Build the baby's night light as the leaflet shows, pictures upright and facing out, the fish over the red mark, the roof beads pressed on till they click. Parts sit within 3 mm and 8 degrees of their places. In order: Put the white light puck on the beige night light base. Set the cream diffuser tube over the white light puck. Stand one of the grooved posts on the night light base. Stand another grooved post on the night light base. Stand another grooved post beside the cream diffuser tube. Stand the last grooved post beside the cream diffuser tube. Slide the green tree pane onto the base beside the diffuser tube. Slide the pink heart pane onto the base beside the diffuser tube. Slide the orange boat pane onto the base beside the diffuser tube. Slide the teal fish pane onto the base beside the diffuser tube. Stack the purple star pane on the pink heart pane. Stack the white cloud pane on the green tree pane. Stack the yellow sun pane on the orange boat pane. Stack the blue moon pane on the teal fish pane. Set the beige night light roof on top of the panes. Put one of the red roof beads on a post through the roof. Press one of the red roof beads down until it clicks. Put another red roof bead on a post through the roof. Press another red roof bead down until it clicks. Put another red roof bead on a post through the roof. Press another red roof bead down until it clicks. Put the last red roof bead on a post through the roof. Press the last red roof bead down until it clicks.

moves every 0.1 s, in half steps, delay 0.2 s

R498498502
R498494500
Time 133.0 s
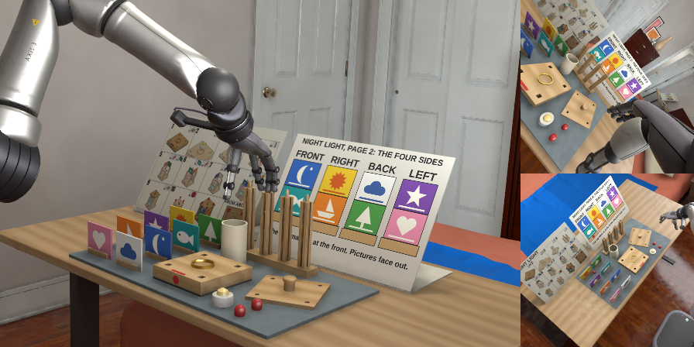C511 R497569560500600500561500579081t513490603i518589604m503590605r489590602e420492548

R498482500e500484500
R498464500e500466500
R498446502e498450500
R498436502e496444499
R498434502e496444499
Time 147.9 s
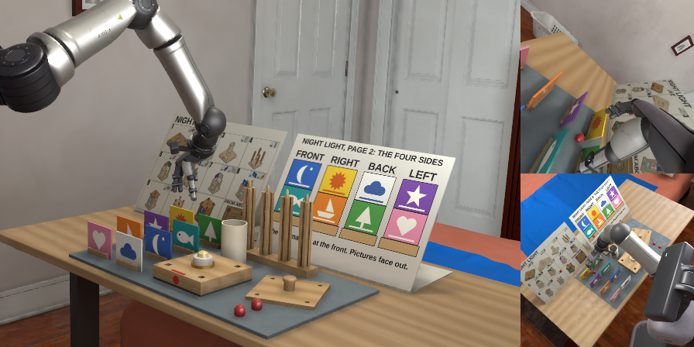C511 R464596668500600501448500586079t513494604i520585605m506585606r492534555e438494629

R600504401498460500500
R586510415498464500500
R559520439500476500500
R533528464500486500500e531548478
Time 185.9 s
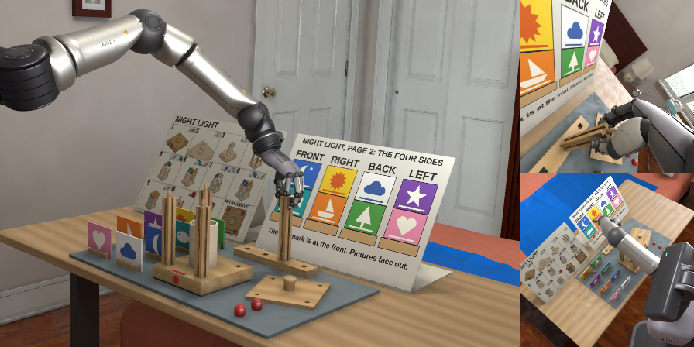C511 R519593636500600500573500432016t513524605i520553605m505552605r492534554e441505633

hold
R498490500m499495498r500500498
R498474500
R496456499r500500498
R496442499
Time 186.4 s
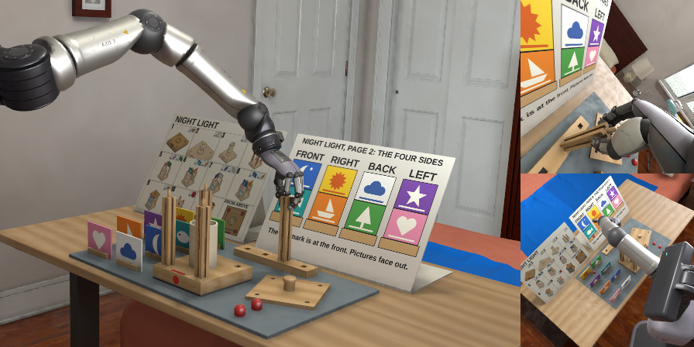C511 R519592636500600500573500432016t513524604i520552606m505552606r492534551e441505633

R485438490
R471440474m500496499r500501499
R448452454
R426466433e449428487
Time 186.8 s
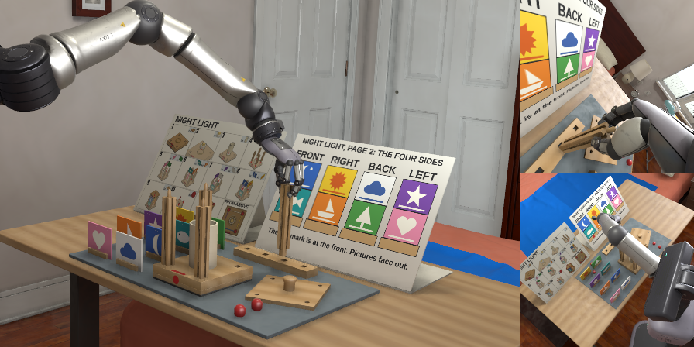C511 R518585636500600500573500432016t513524604i520552606m505552605r492534550e439500632

R408478419
R401484412
R407494416
R421510431
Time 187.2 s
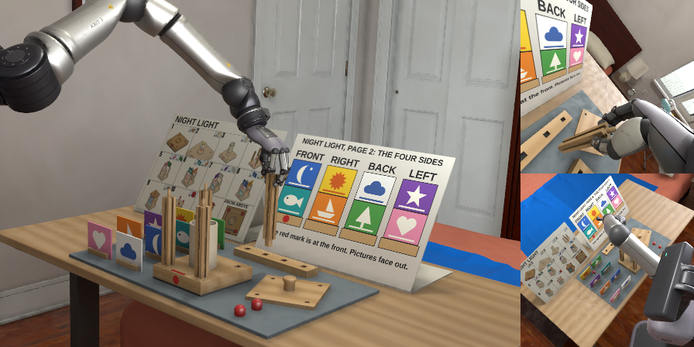C511 R506578625500600500573500432016t513524604i520552606m505552606r492535549e429486630

R444524450
R468536471
R486532488
R494522497
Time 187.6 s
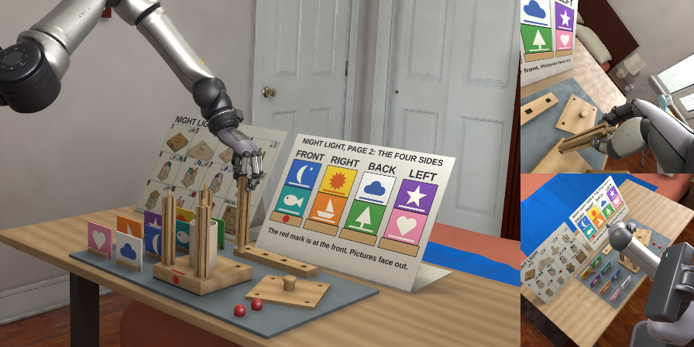C511 R495580614500600500573500432016t513524604i520552606m505552606r492535549e423483631

hold
hold
hold
R498498500500498500500
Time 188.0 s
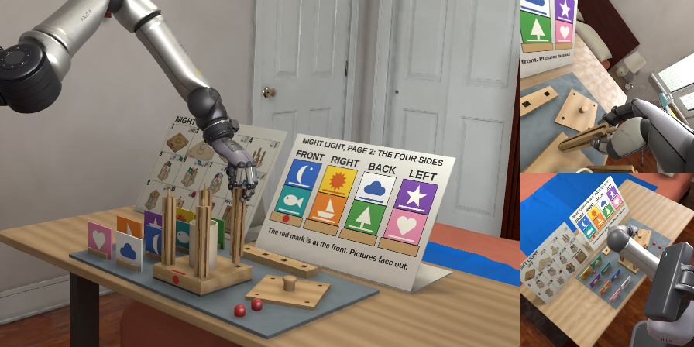C511 R494584613500600500573500432016t513524604i520552606m505552606r492535549e424485633

R498500502496496497500
R498500502495492495500
R498504502
R498508500496496497500
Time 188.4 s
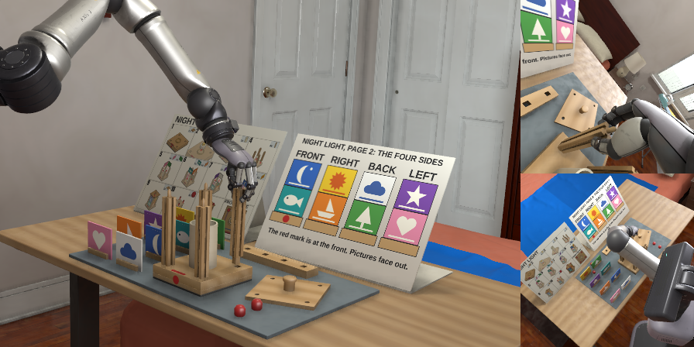C511 R494584613501600498574498433016t513524604i520552606m505552606r492535549e423486634

R498512500
R498514500
R498514500
R498514500
